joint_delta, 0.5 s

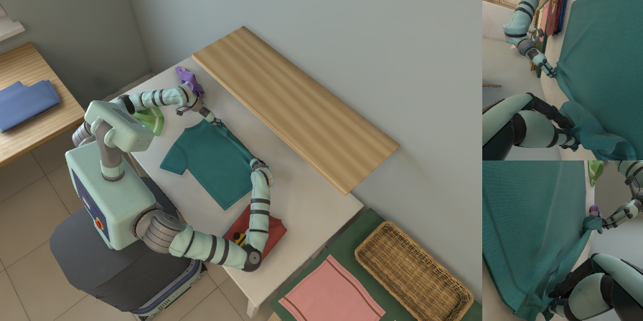R joints 50 55 -31 104 86 -58 -46, 607 -169 30, 64 0 -77, 0 100 0, 0, tips 12 30 105, 18 40 105, 3 40 105. L joints 56 48 -27 109 88 -76 -23, 584 116 81, 53 -1 -85, -5 100 -5, 0, tips 14 -37 105, 19 -49 105, 3 -41 106. Torso joints 143. Base. Camera 66 -651 1276, 34 39 -86, 76 -65 0

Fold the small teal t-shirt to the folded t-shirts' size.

R476512505535484510511501t507539477i496476485m501489493 L451516502578456514530500t505461477i497524487m502513492 B500500500
